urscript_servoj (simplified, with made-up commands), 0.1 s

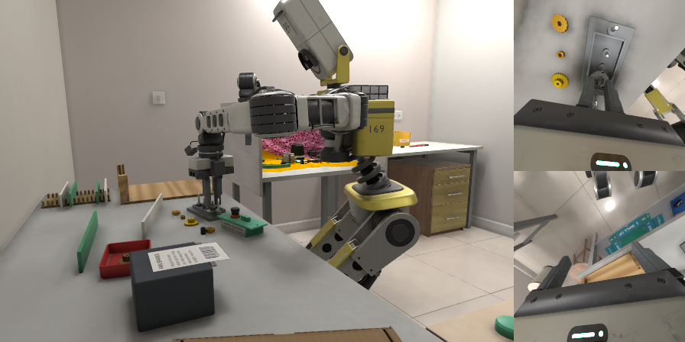R joints 100 52 -76 130 -71 103 -99, 310 -171 915, 0 0 -100, 0 100 0, 110. L joints 90 52 -94 114 -92 86 8, 402 197 784, 0 0 -100, -82 -58 0, 19. Torso joints 261. Base. Camera 284 1124 1022, 0 -99 -17, -100 1 -2
right: servoj([1.7476, 0.9046, -1.3276, 2.2612, -1.2368, 1.7897, -1.7342])
right: rq_move(0)
left: servoj([1.5717, 0.8997, -1.6470, 1.9893, -1.6037, 1.4973, 0.1369])
left: rq_move(212)
set_torso([0.261])
set_base([0.000, 0.000, 0.0000])

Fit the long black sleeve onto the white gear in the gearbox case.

left: servoj([1.6147, 0.9440, -1.6134, 1.9904, -1.5538, 1.5490, 0.2134])
left: rq_move(191)
set_base([0.000, 0.000, 0.0002])
